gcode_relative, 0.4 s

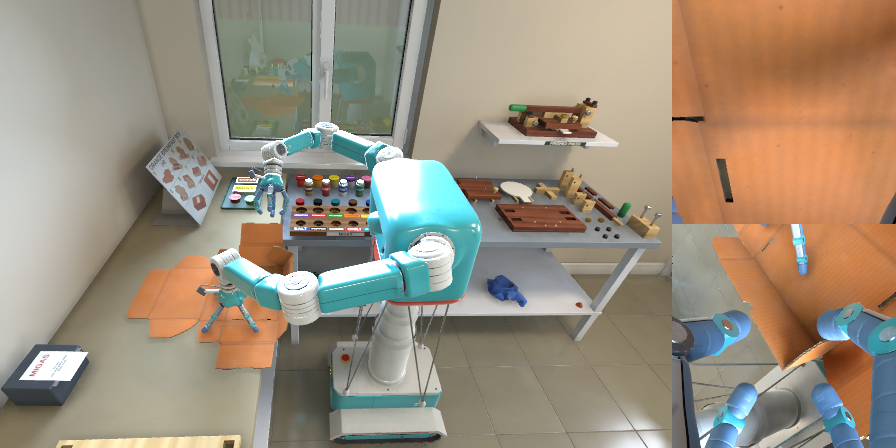R 472 -111 209, 1 74 -67, 0 -67 -74, 55, tips 0 -34 123, 34 0 123, 0 34 123, -34 0 123. L 567 145 -12, -1 0 -100, 71 -71 0, 126, tips 0 105 99, 105 0 99, 0 -105 99, -105 0 99. Base. Camera 331 896 877, -7 -81 -58, -100 4 5

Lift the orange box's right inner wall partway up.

T1 G91 G1 X12.4 Y2.2 Z-5.5 A-5.1 B-1.5 C4.0 S48.9
T1 M100 (thumb) 0.0 4.2 0.0
T1 M100 (index) -5.3 0.0 -0.1
T1 M100 (middle) 0.0 -6.4 0.0
T1 M100 (ring) 4.8 0.0 0.0
